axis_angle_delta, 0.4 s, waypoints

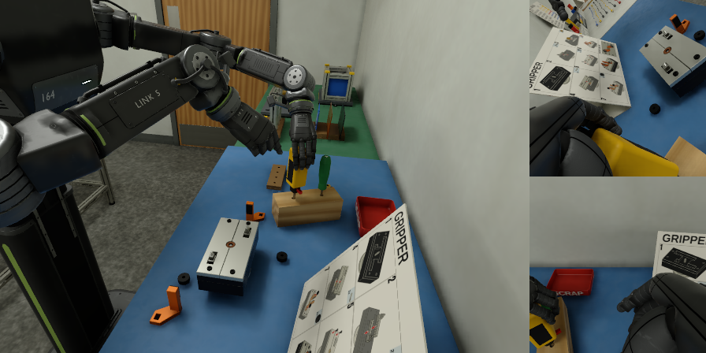R 560 -33 308, 3 62 -79, 93 -30 -20, 51, tips 13 -5 104, 13 80 107, 5 37 62, -8 34 55, -18 33 50. L 629 124 196, 7 2 -100, -15 99 1, 59, tips 13 -3 105, 17 -75 106, 3 -75 105, -11 -76 102, -23 -76 91. Base. Camera 653 -596 570, -13 85 -51, 99 16 3

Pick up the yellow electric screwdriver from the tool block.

right position: 0.0 0.1 0.0; rotation: -0.88 0.48 -0.03 0.2; gripper: 5.0; thumb: 0.0 0.0 0.0; index: 0.0 0.4 -0.1; ring: 0.0 0.0 0.1; little: 0.0 0.0 0.1
left position: -0.2 -0.1 -0.5; rotation: -0.08 0.12 0.99 24.1; gripper: 5.9; thumb: 0.0 0.0 0.0; index: 0.0 0.1 0.0; middle: 0.0 0.0 0.0; ring: 0.0 0.0 0.0; little: -0.1 -0.1 -0.1
base: 0.0 0.0 0.0
